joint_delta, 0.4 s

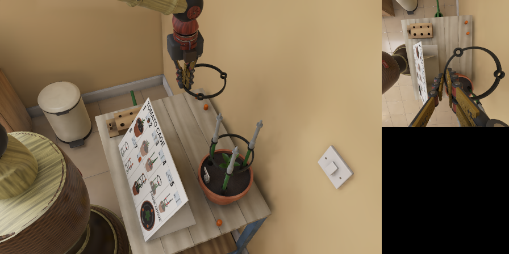R joints 16 9 23 89 1 59 97, 582 -154 1120, 1 1 -100, 91 -41 1, 7. Torso joints 250. Base. Camera 104 -633 1838, 42 39 -82, 72 -70 4

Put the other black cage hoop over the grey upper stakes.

R586496464464497579417493 B500500500
